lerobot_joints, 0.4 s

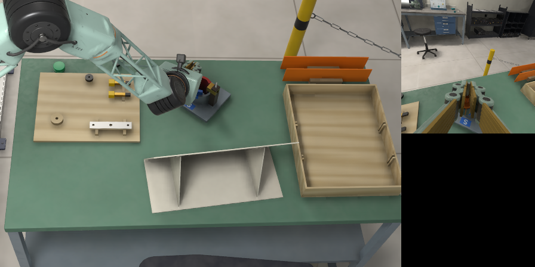R joints 14 48 99 99 42 43, 1026 -22 218, 63 52 -58, 62 -79 -2, 7. Torso joints 155. Base. Camera 249 -1007 1740, 37 42 -83, 84 -53 10
{"j1.pos": 14.1, "j2.pos": 48.0, "j3.pos": 99.2, "j4.pos": 98.6, "j5.pos": 41.6, "j6.pos": 42.6, "grip.pos": 4, "t1.pos": 155.0, "forward.pos": 0.0, "left.pos": 0.0, "turn_left.pos": 0.0}

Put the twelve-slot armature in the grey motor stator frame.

{"j1.pos": 12.1, "j2.pos": 51.4, "j3.pos": 92.9, "j4.pos": 100.0, "j5.pos": 39.7, "j6.pos": 43.9, "grip.pos": 0, "t1.pos": 155.1, "forward.pos": 0.0, "left.pos": 0.0, "turn_left.pos": 0.0}
